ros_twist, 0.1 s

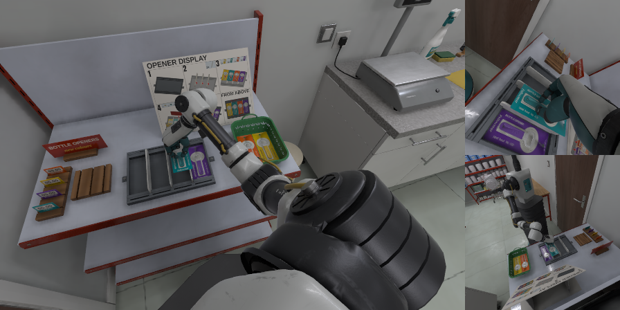R 512 -280 942, 0 1 -100, 49 87 1, 1, tips 15 36 124, 16 58 125, 6 45 63, -10 42 56, -22 41 51. Base. Head -46 51. Camera 45 -60 1543, 43 -45 -78, -72 -69 0

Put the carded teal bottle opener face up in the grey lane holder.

twist: {linear: {x: 0.107, y: 0.206, z: -0.019}, angular: {x: -0.04, y: 0.03, z: -0.09}}
gripper: {position: 0.000}
thumb: {thumb_x: 0.000, thumb_y: 0.000, thumb_z: 0.000}
index: {index_x: 0.000, index_y: 0.000, index_z: 0.000}
middle: {middle_x: 0.000, middle_y: 0.000, middle_z: 0.000}
ring: {ring_x: 0.000, ring_y: 0.000, ring_z: 0.000}
little: {little_x: 0.000, little_y: 0.000, little_z: 0.000}
cmd_vel: {linear: {x: 0.000, y: 0.000}, angular: {z: 0.00}}
head: {pan: 0.00, tilt: 0.00}
